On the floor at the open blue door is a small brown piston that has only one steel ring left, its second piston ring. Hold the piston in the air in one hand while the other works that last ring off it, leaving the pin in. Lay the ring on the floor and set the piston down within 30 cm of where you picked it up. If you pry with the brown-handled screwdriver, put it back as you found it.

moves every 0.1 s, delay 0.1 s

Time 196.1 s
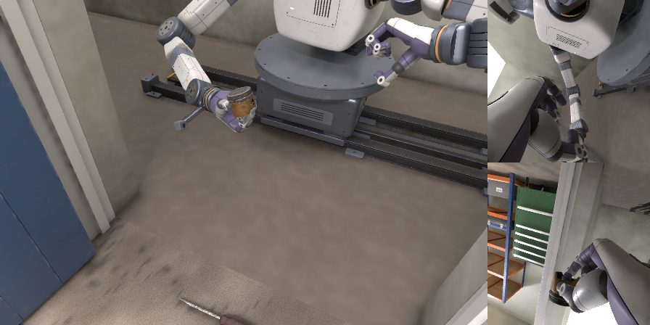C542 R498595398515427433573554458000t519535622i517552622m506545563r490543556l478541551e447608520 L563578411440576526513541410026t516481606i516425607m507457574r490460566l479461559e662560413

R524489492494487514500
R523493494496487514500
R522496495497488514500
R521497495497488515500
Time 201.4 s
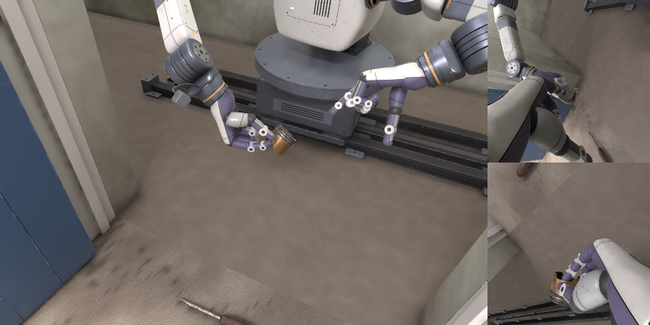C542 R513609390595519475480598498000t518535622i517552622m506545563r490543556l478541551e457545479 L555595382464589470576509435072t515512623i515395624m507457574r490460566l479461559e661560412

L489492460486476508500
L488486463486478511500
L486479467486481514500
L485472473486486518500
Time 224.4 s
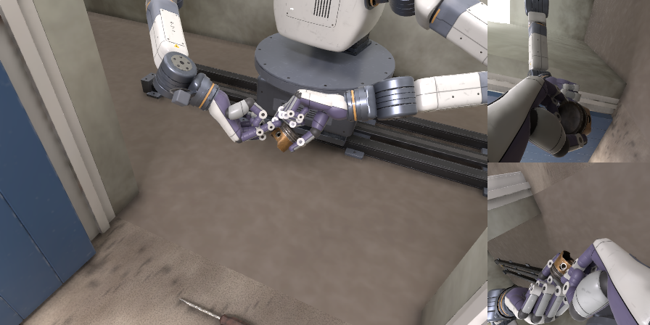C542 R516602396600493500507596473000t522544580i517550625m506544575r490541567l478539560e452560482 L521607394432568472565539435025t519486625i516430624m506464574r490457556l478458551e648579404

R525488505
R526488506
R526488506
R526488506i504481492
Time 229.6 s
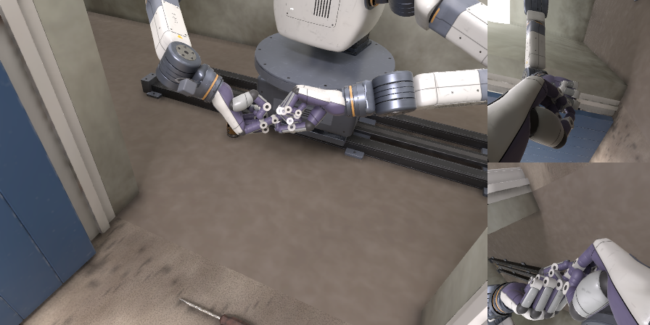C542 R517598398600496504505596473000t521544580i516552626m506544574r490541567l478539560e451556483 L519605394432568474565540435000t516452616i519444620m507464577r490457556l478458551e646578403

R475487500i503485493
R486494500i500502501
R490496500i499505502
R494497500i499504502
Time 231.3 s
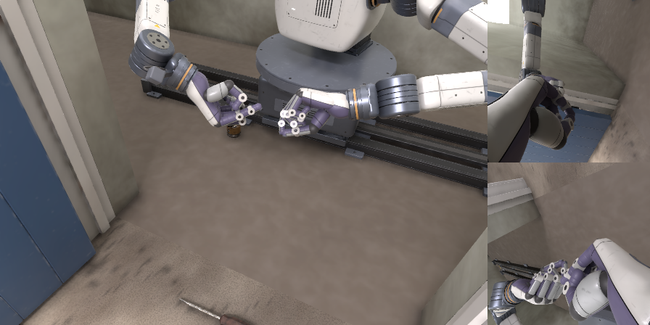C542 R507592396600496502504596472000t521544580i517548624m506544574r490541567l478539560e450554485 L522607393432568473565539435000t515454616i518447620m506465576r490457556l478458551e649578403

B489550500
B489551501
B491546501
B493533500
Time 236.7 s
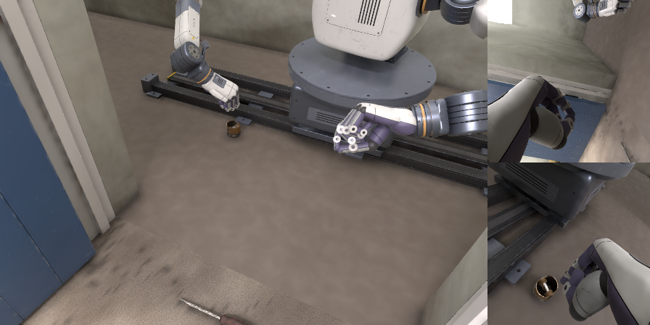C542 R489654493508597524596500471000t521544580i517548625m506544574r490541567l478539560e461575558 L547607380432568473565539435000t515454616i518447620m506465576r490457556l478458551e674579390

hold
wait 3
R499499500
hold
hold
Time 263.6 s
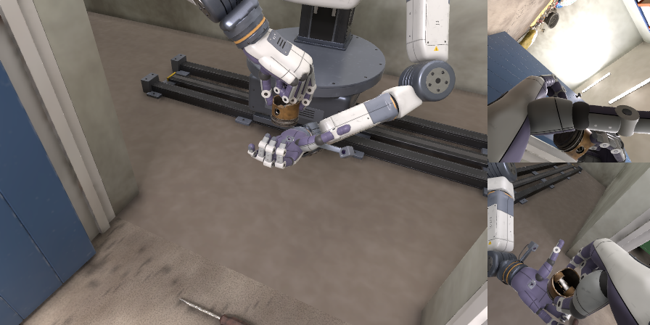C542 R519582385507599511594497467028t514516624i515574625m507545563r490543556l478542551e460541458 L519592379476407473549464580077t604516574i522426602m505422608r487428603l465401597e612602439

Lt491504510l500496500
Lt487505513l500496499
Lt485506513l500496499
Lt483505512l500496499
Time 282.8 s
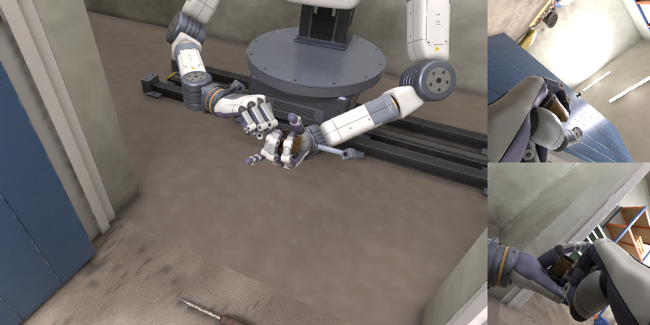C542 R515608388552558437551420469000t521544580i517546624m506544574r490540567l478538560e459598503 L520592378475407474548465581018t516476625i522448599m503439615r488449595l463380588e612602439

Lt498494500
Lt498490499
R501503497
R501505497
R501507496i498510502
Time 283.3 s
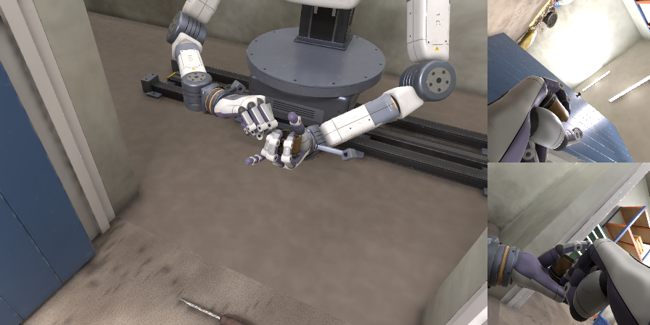C542 R515608388551558437551420469000t521544580i517548624m506544574r490540567l478538560e459598503 L520592378475406475548466581017t515476625i522447599m503439615r488449595l463380588e612602438

R501507496
R501506496
Ri498510502
hold
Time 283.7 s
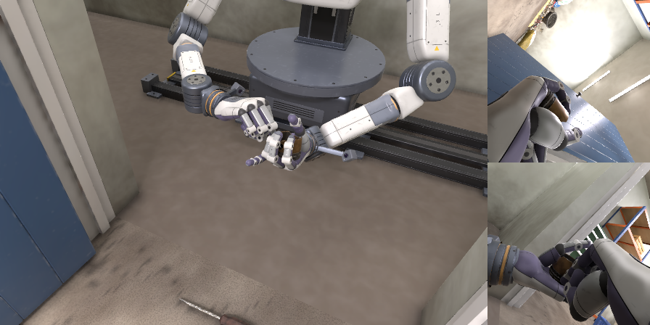C542 R515609387552557436551420469000t521544580i517548625m506544574r490540567l478538560e460598502 L520593378475406475548466581017t515475625i522447599m503439615r488449595l463380588e612602438

hold
R501507496
R501509496
R501510495
R501510495i498510502 Lt501497499
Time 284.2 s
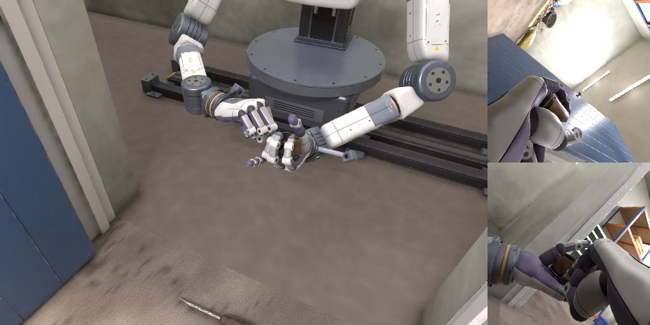C542 R515609387552557436551420469000t521544580i517549625m506544574r490540567l478538560e460599502 L520593378475406476547466581017t514475625i522447599m503439615r488449595l463380588e612602438

R501510495 Lt502496498
Lt502495498
Ri498507501 Lt501495498
Lt500496500
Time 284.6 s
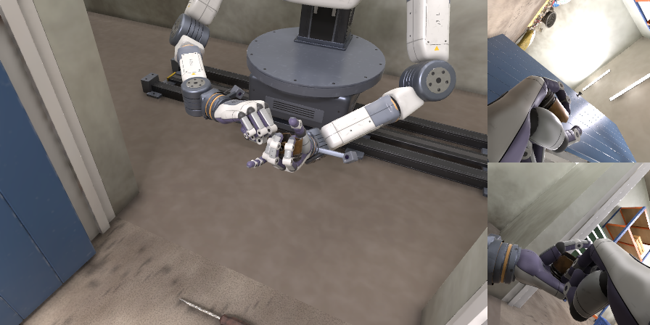C542 R515610387552557436551419470000t521544580i517551625m506544574r490540567l478538560e461599502 L520594378474406477547467582014t516472623i522447599m503439615r488449595l463380588e612602438

R501507495i499506501 Lt498498501
R501508495i499505501
R501511494
R502513494i499505501 Lt500500501
R502515494
R501514495 Lt500497501
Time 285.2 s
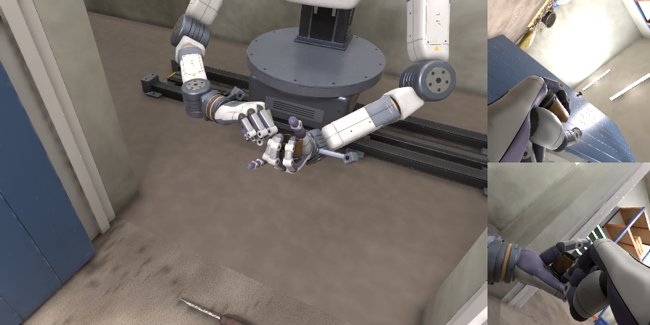C542 R515611387552556436551419470000t521544580i517551625m506544574r490540567l478538560e462599502 L520594377474406477547467582018t515476625i522447599m503439615r488449595l463380588e612602438

R501513495i499504501 Lt501494500
Ri499503500 Lt501490498
Ri499502500 Lt501486497
Ri499501500
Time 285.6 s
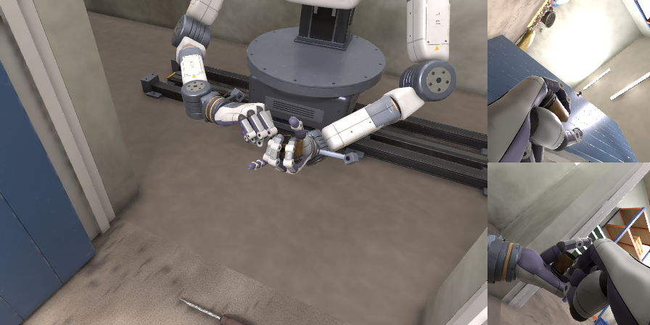C542 R515612387553556436551419470000t521544580i516553626m506544574r490540567l478538560e462600502 L521594377473406478547467582017t515474625i522447599m503439615r488449595l463380588e612602438

R501512494i499501500
R502514494i499501500
R502516494i499500500
R502518494
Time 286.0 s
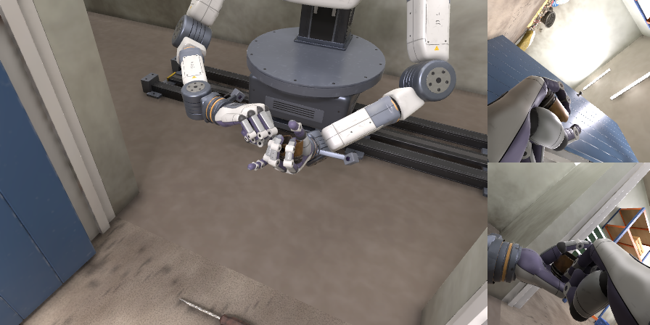C542 R516612387553556436551419471000t521544580i516553626m506544574r490540567l478538560e463600502 L521595377473406478547467582013t516471623i522447599m503439615r488449595l463380588e612602438

R502519493i500499499
R502518493i500498499
hold
Ri500497499
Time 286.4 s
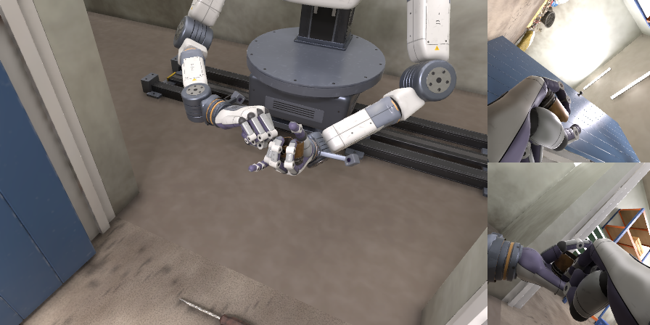C542 R516613387553555436550418471000t521544580i516555626m506544574r490540567l478538560e464600502 L521595377473406478546468582013t515470623i522447599m503438615r488449595l463380588e612601438

Ri500496499
hold
R502517493i500495498
R502519493
R503522493i500494498
R502524492i501493498
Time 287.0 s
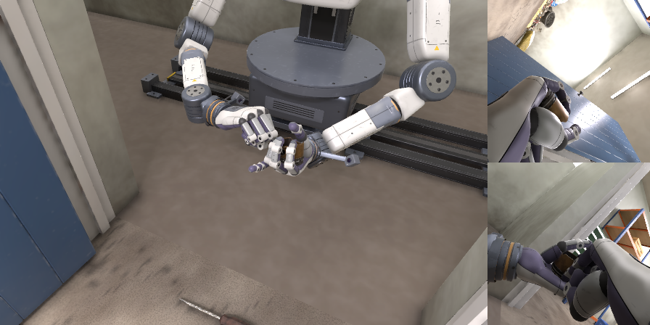C542 R516614387553555436550418472000t521544580i516555626m506544574r490540567l478538560e464601502 L521596377472406479546468582013t515470623i522447599m503438615r488449595l463380588e612601438

R502524492
hold
R502521493i501492497
hold
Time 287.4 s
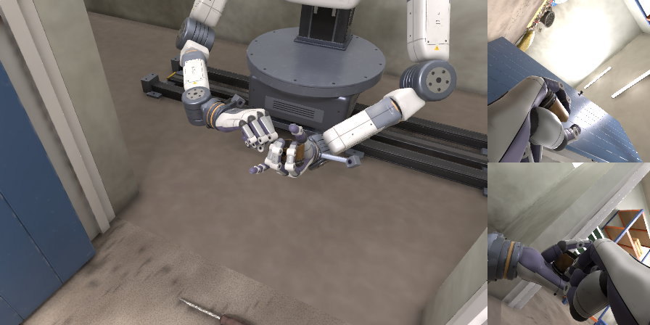C542 R516615387554554435550418472000t521544580i516556627m506544574r490540567l478538560e465601502 L521596377472406480546468583013t515470623i522447599m503438615r488449595l463380588e612601437

Ri501491497
Ri501490497
R502522492i501489497
R502525492i501489496
R502527492
R503526492i503482494
R504524491i504476492
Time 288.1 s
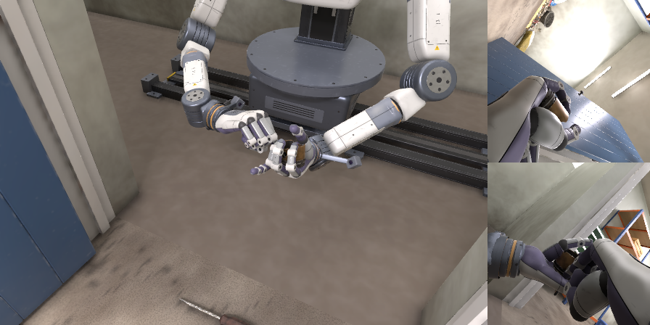C542 R516616387554554435550418473000t521544580i515562628m506544574r490540567l478538560e466602502 L522596377471406480546468583013t515470623i522447599m503438615r488449595l463380588e612601437

Ri504474491
Ri505472491
Ri505471490
Ri505471489
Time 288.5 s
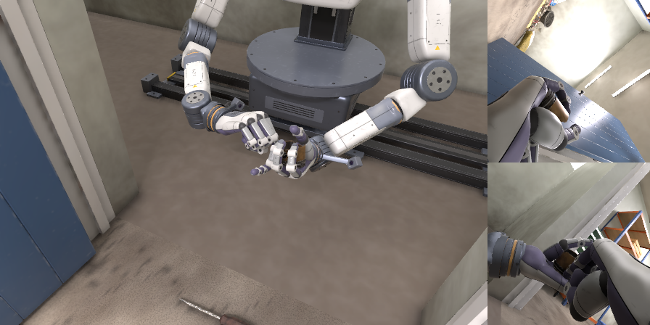C542 R516616387554553435549417474000t521544580i515561628m506544574r490540567l478538560e467602502 L522597377471406481546469583013t515470623i522447599m503438615r488449595l463380588e612601437

R503523492506503504500
R504523493507503505500i504471488
R504523493509503507500i504470487
R504523493509503507500i504469487
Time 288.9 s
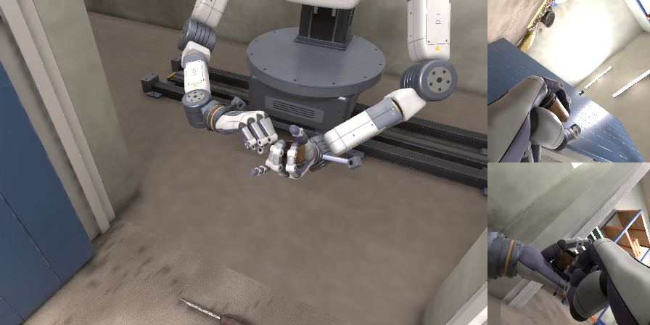C542 R516616386554554435549418472000t521544580i517558627m506544574r490540567l478538560e466602502 L522597377470407480546468583013t515470623i522447599m503438615r488449595l463380588e612601437

R503524493509503507500i506470486e499496493
R502525494508504507500i506471486e499497494
R502525494507503506500i506473487
R501527494506503505500i507473486
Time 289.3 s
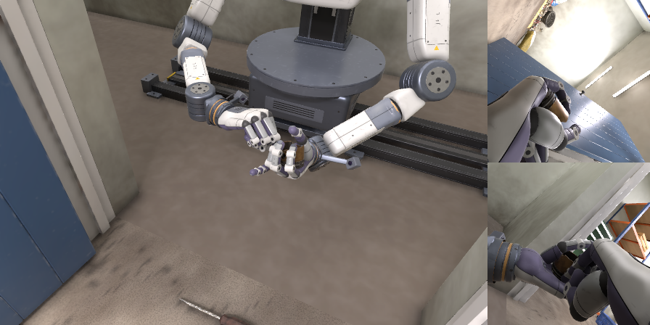C542 R517615386551560438552421467000t521544580i516552626m506544574r490540567l478538560e463599502 L521598377471407480546468583013t515470623i522447599m503438615r488449595l463380588e612601438

hold
hold
Ri506475486
hold
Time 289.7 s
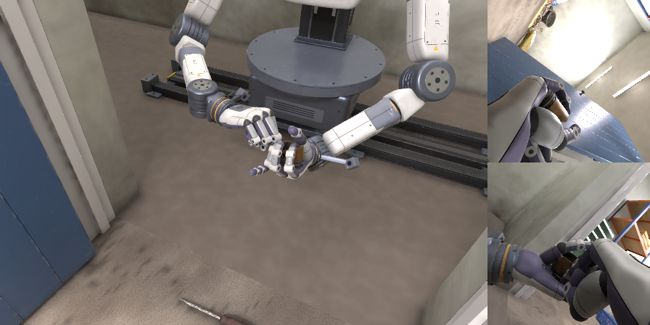C542 R517615386548562438554423465000t521544580i517548625m506544574r490540567l478538560e461598501 L521598378471406480547468582013t515470623i522447599m503438615r488449595l463380588e612601438

R500529494505502504500
R500529494506502505500
R500529495507503505500 Lt500505501
R500530495507503505500i506476487 Lt500508502
R500530495507503505500 Lt500510502
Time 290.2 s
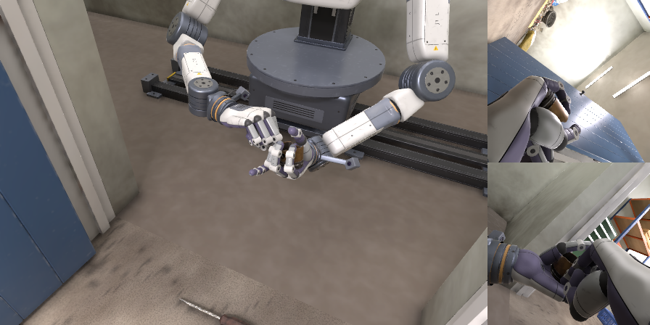C542 R517615386547564440555425463000t521544580i517547624m506544574r490540567l478538560e459597500 L521598378471406480547468582014t515472624i522447599m503438615r488449595l463380588e611602438

R500531495506503505500m501500500 Lt501505502
R500530495506502505500 Lt501498501
Lt502489499
hold
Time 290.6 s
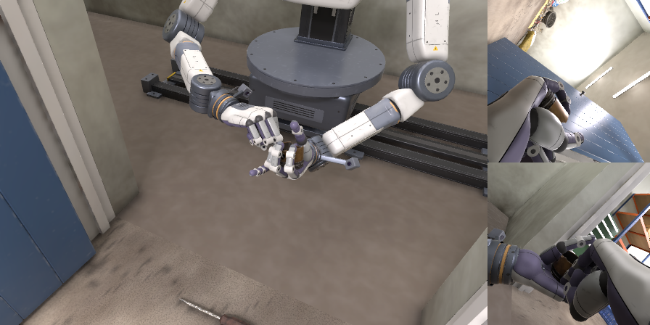C542 R517615386545567440556427461000t521544580i517547624m506543574r490540567l478538560e457595500 L521599378471407479546467582025t514482626i522448599m503439615r488449595l463380588e611602438

hold
R499530495503501502500m500501501 Lt500495499
R499529496502501501500i506477487 Lt500493498
R499528496502501501500 Lt500491498
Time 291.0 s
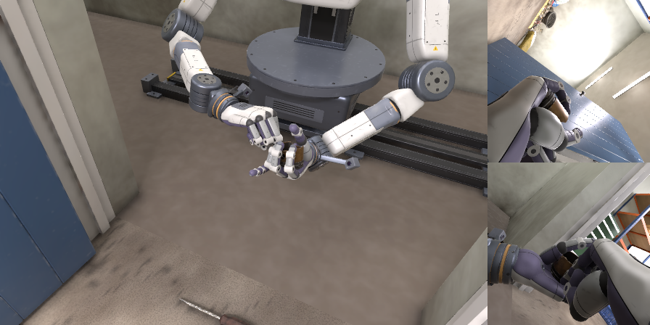C542 R517615386545567441557427461000t521544580i517547624m506543574r490540567l478538560e457595500 L521599378471407479546467582018t515476625i522447599m503438615r488448595l463380588e611602438

R500527496502501501500i506478488 Lt500491498
R500528496 Lt501493499
Lt501495500
Ri505479489
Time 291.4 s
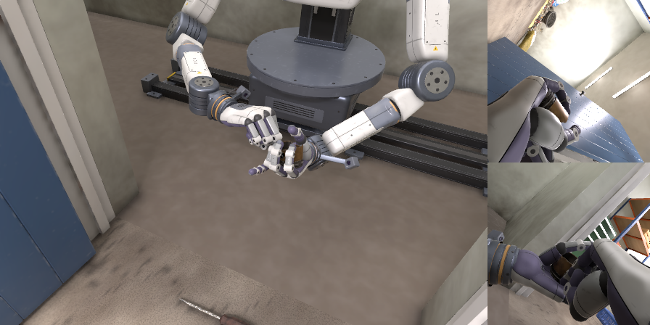C542 R517614386547564439555425464000t521544580i517546624m506544574r490540567l478538560e459597501 L521598378471407479547467582013t515471623i522447599m503439615r488449595l463380588e612602438

hold
Ri505480489
Rm499500500
R502529497i505480490
R503529498m500499500
R504529499i505481490
R504529499i504481491
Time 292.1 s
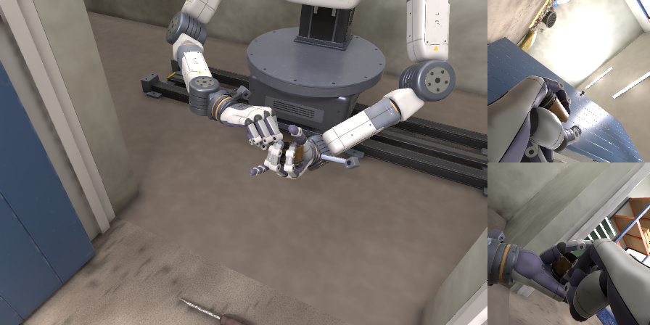C542 R517615387547564439555425463000t521544580i517547624m506544575r490540567l478538560e459597501 L521598378471407479547467582015t515472624i522447599m503439615r488449595l463380588e612602438

R505529499i504482491
R505529499i504482491
hold
hold
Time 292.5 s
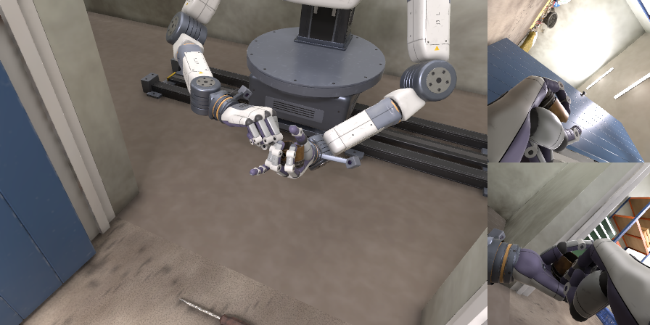C542 R518615387546564439555425463000t521544580i517548625m506543575r490540567l478538560e459597502 L521599378470407479546466582015t515473624i522447599m503439615r488449594l463380588e613602438

hold
R503527496
R501526494
R498526493
R497526492
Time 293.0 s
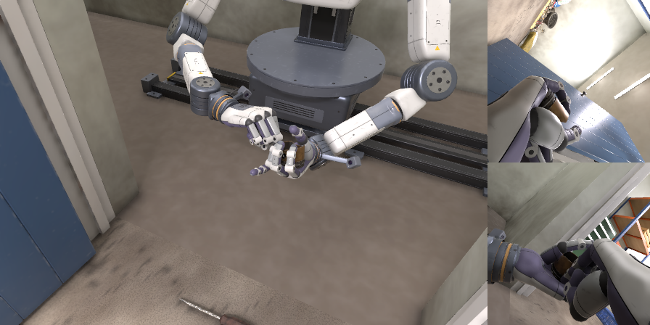C542 R518615387547564439555425463000t521544580i517549625m506543575r490540567l478538560e459597501 L521598378470407479546466582015t515472624i522447599m503439615r488449595l463380588e613602438

R495526491i505480490
R494526490
Ri505480490
Ri505480490
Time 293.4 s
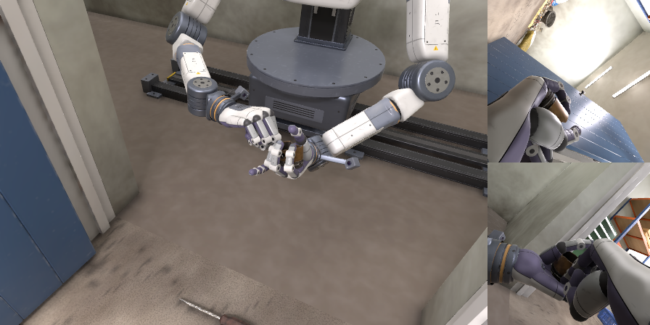C542 R517614386548564440555425464000t521544580i517549625m506543575r490540567l478538560e459597500 L521598378471406480546468582015t515472624i522447599m503438615r488449595l463380588e611601438

Rm500501500
Ri505479490
hold
Ri505479489
R498528494
R499528495i505480490
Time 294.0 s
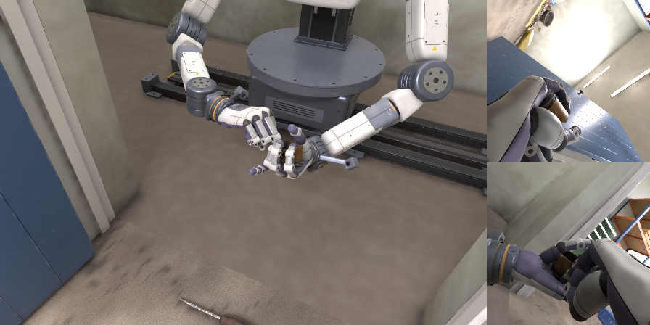C542 R517614386548564440555425464000t521544580i517549625m506544574r490540567l478538560e459597500 L521598377472406480546469583015t515472624i522447599m503438615r488449595l463380588e611602438

R500529495
R501529496
R502529496i505479490
hold
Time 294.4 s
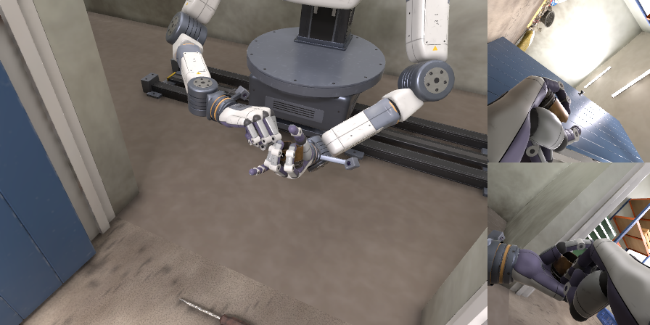C542 R517614386547564439555425464000t521544580i517549625m506544574r490540567l478538560e459597501 L521598378472406480546468583015t515472624i522447599m503438615r488449595l463380588e611602438

R501528496i505479489m500500499
R501528496i504481491
Rm500499500
Ri505480490
hold
R501524497
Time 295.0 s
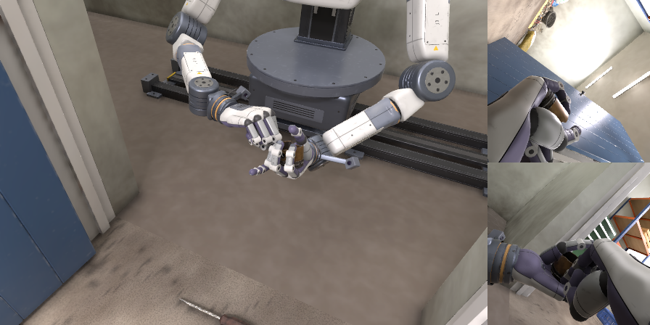C542 R517615386547564439555425463000t521544580i517548625m506543574r490540567l478538560e459597501 L521598378471407479546467582015t515472624i522447599m503438615r488449595l463380588e612602438

R501519498
R501516499i504481490
R502514500m500501500
R502513501
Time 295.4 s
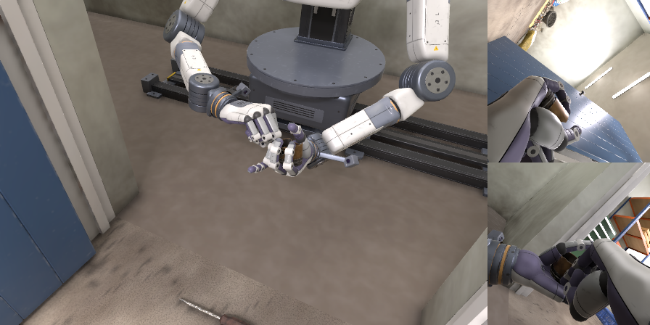C542 R517613387546565439555425463000t521544580i517546624m506543574r490540567l478538560e457596501 L521597378472407478547467582015t515472624i522447599m503438615r488449595l463380588e612602438

R502510501i504482490
R502508502
R502507503
R503505504
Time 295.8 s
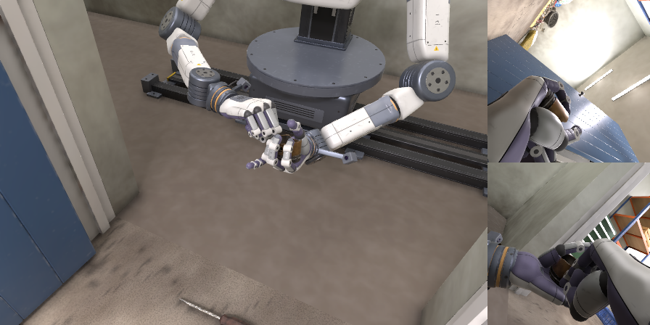C542 R517611388545566440556427461000t521544580i519539620m506544574r490540567l478538560e455594501 L520595379474407476548466581015t516473624i522447599m503439615r488449595l463380588e612602439

R503500504i502493496 Lt497502501
R503502503i501495497 Lt496503501
Ri501496498 Lt494503501
R502505502i500498499m500499501 Lt494497500
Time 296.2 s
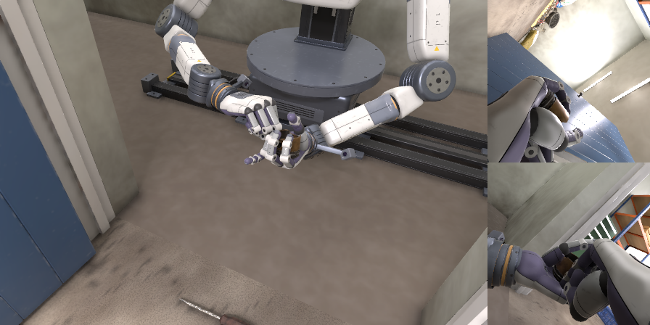C542 R517610388544567440556427461000t521544580i519537620m506544574r490540567l478538560e452592501 L520593379474407474548464580020t515478625i522448599m503439615r488449595l463380588e613602439

Ri500499500 Lt496492499
Ri500499500 Lt499486498
R502503503i498502501
R501500505i500499500
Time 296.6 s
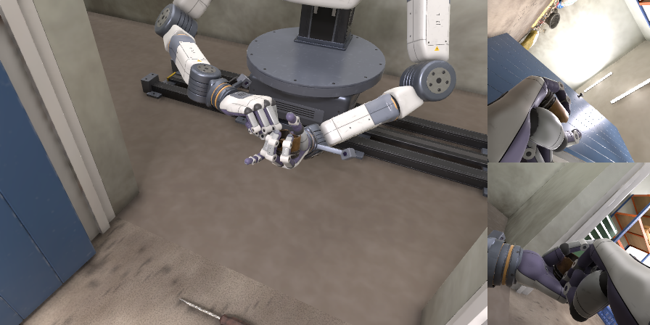C542 R517610389544567440556427460000t521544580i519540621m506543575r490540567l478538560e452592501 L520593379474407473548464580017t513476625i522448599m503439615r488449595l463380588e613602439

R497495510i499500500
R492490517i499501500m500501500 Lt502499500
R485483525i499502501e480492523 Lt504499500
R478478533i499505502e475488532 Lt504498500
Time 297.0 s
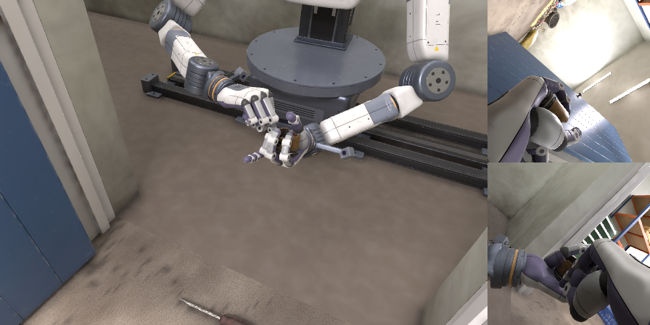C542 R514607394544567441556428460000t521544580i518542622m506543575r490540567l478538560e448590504 L519592379476407473549464580017t515476625i522448599m503439615r488449595l463380588e612602439

R477478533498497502500i499505502 Lt502495499
R479481526495494506500 Lt499492499
R484487516493490509500 L500501500499500499500t496491499
R487491509492489511500i500501500 L499502502497500496500
